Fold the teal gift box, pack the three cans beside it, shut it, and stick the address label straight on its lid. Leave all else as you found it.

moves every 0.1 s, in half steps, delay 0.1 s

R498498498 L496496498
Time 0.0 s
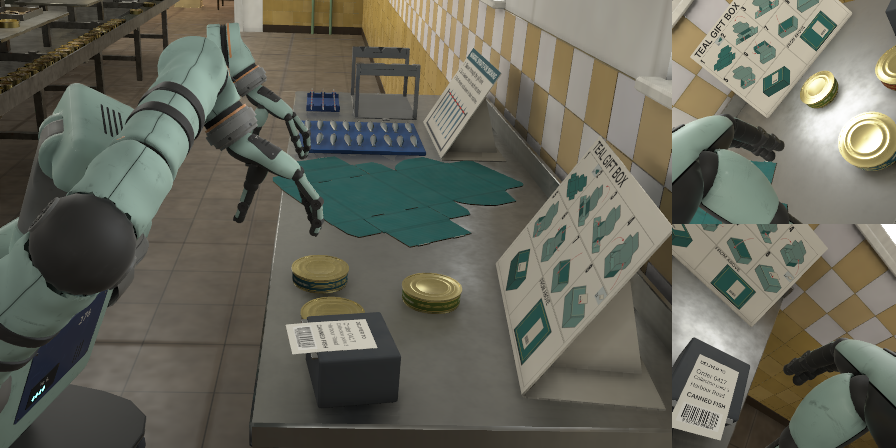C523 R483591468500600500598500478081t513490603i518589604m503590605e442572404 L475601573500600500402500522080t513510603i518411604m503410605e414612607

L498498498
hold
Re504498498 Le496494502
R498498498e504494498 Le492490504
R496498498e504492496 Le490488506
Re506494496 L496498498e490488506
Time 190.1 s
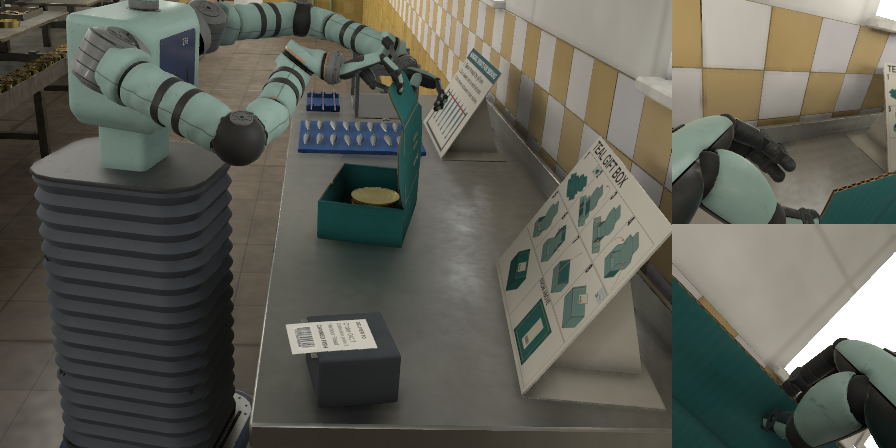C523 R530581613578560483559420487000t512533603i518543605m501543605e459591554 L553601670492557419401501511035t513485605i518437605m504437605e477566755

R496532500490500454500e488522496
R498532498491500462500e492520502
R500534498493500470500
R504534498495500476500t504522490i498482491m503491495
R506536496497498484500t501508497i499494497m501497498
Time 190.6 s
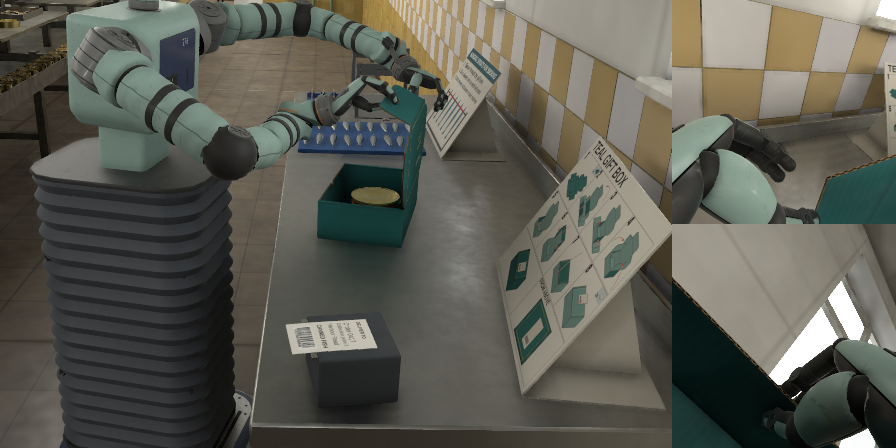C523 R529587613595524480523403495000t512534603i518543606m501543605e456597553 L553601670492557419401501511035t513485605i518437605m504437605e477566755

R506534496498498490500t500499500i500501500m499500500
R506532498500500498500i500501500m499501500
R502532498500500504500t500499500i500501500m499501500
R502532496502500510500t500498499i500501499m500501499
R504532496503500516500t500494500i500505499m500505499e498504502
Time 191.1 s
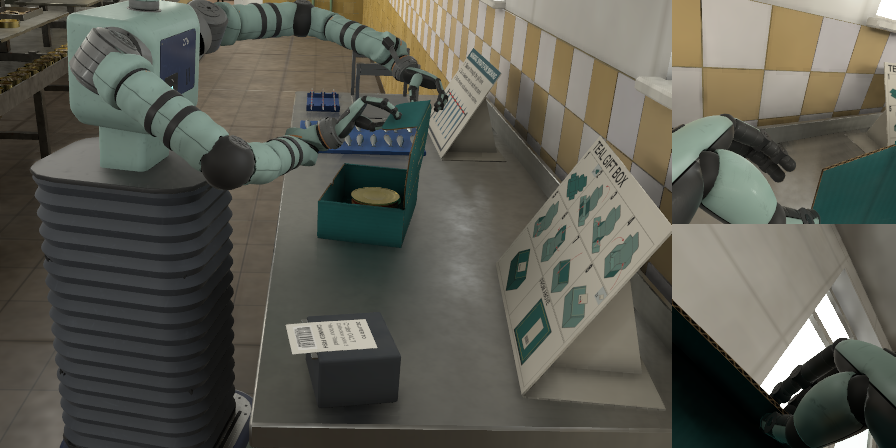C523 R530596613597513480513401497003t512532604i518547606m501547606e455602554 L553601670492558419401501511035t513485605i518437605m504437605e477566755

R502530496505500522500t500488500i500512498m500511499
R502530496505500528500t501481500i500517497m502513498
R502526496505502528500t501487501i500515498m503512498
R500520496505502528500t500496501i500510499m505506498
R484496501505500522500m504499498e500494492
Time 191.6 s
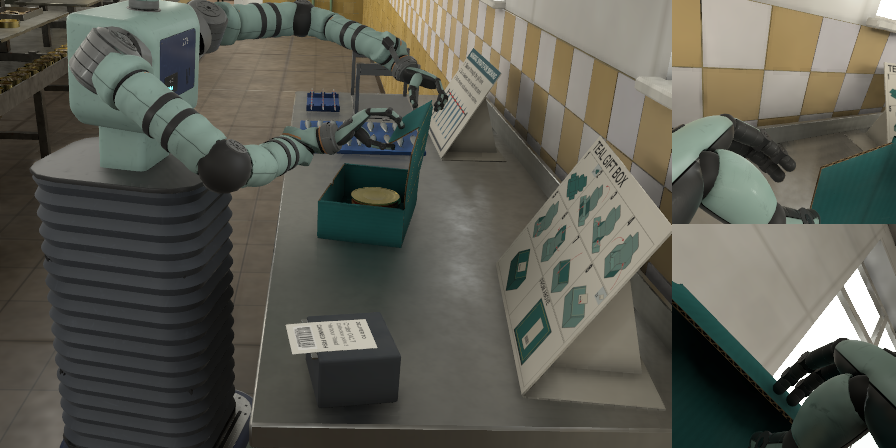C523 R531604613593531481530405494036t513516604i518563604m501566605e454603554 L553601670492558419401501511035t513485605i518437605m504437605e477566755

R466470505503500518500i499500500m503495499e500492490
R464452505503500516500i500495501m502493500e500492494
R470444503503500514500i500494502m501493501e504490498
R466432501504500508500i500494502m501494501e504490498
R462426495506498506500i500496501m499495501e502492496
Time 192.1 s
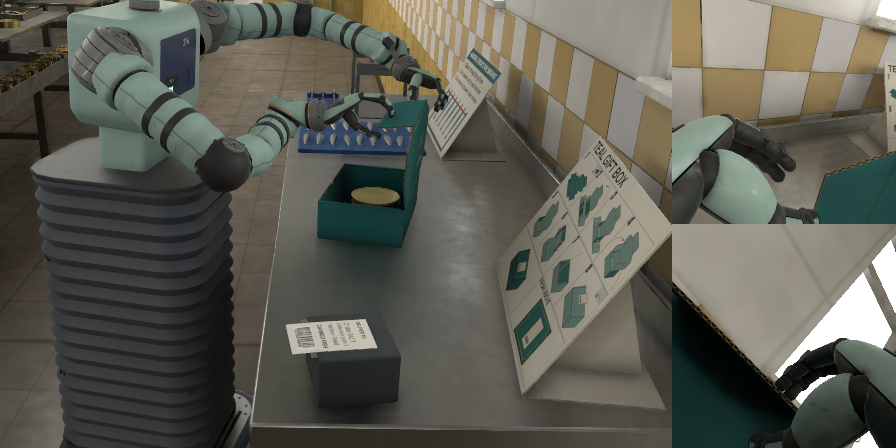C523 R524597614585549482548413490038t513515605i518566605m506566604e454601552 L553601670492557419401501511035t513485605i518437605m504437605e477566755

R469446469517496515500i500498500m498498501e487492471
R480474441531492523500e466492447
R487488427537490527500m498501500e453486430
R491496426539490530500e447476426
R491500428539488530500e441470428
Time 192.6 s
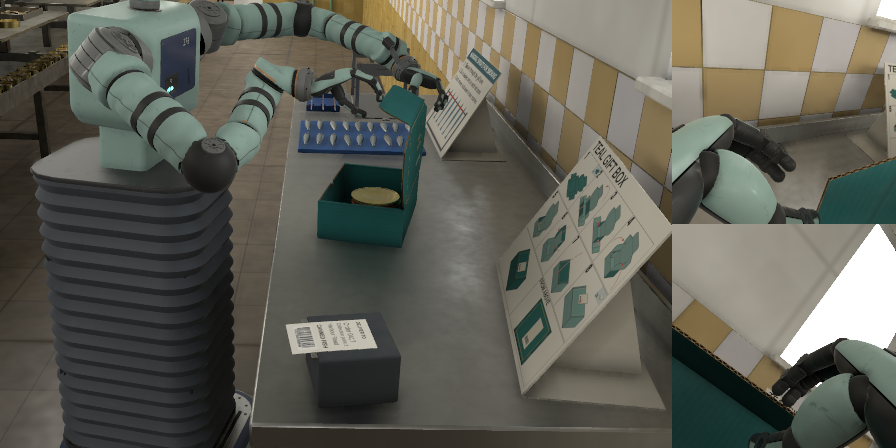C523 R518586606577563497561424478034t512516605i518563606m504562605e447598542 L553601670492557419401501511035t513485605i518437605m504437605e477566755

R493500428539488530500e435464427
R495502428539490530500e431458433
R499504428539488530500e430458443
R507510430539486528500
R519518431541486526500
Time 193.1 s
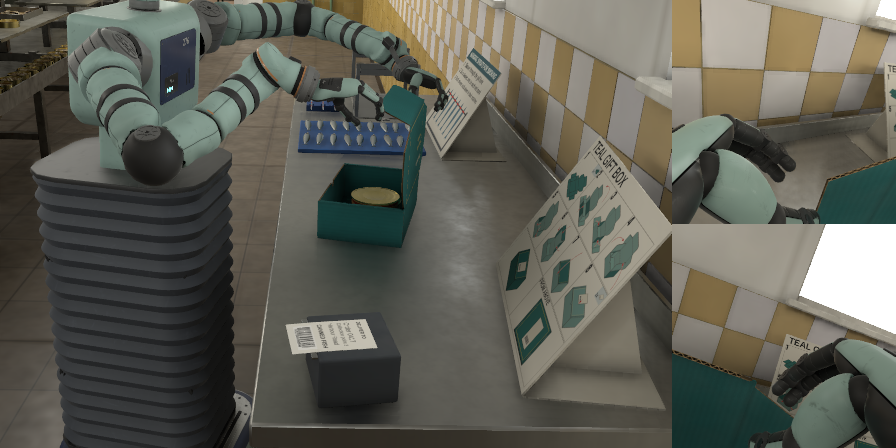C523 R515588586553577535584460463035t512516605i518563606m503563605e428588523 L553601670492558419401501511035t513485605i518437605m504437605e477566755

R539530433541486522500
R553540436541486518500
R560546438542486514500
R558544446540486512500
R535528469524492507500
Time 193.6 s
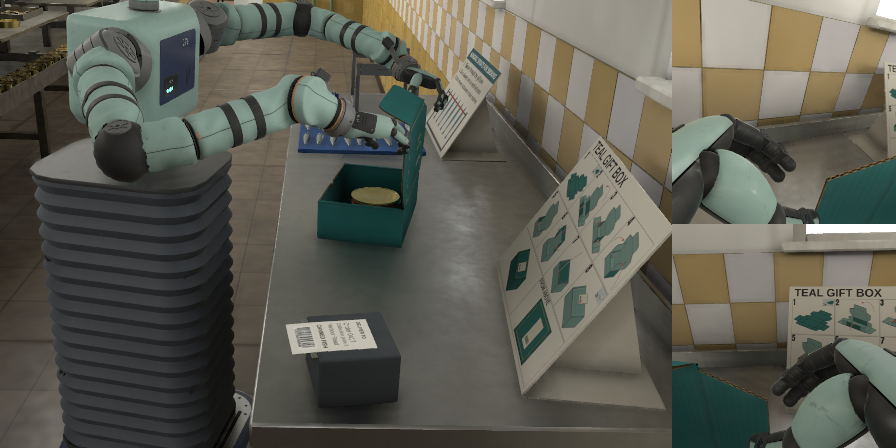C523 R526597568531564570594492466035t512516605i518563606m503563605e422587520 L553601670492558419401501511035t513485605i518437605m504437605e477566755

hold
R496498502500500500500
hold
hold
hold
